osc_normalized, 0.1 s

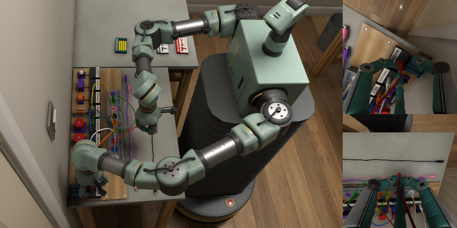R 411 96 149, -9 4 -100, 50 87 -1, 0, tips 0 -12 147, 6 5 146, -4 4 145. L 625 272 62, -1 5 -100, 50 87 4, 41, tips 0 37 146, 21 -12 146, -20 -12 145. Base. Camera 534 718 1297, -16 -51 -85, -99 10 12

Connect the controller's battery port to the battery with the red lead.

[0.000, 0.000, 0.000, 0.000, 0.000, 0.000, 0.99, 0.000, 0.000, 0.000, 0.000, 0.000, 0.000, 0.000, 0.000, 0.000, 0.004, 0.006, 0.013, 0.000, 0.000, 0.000, 0.31, 0.000, 0.000, 0.000, 0.011, -0.006, 0.003, -0.012, -0.006, 0.003, 0.000, 0.000, 0.000]
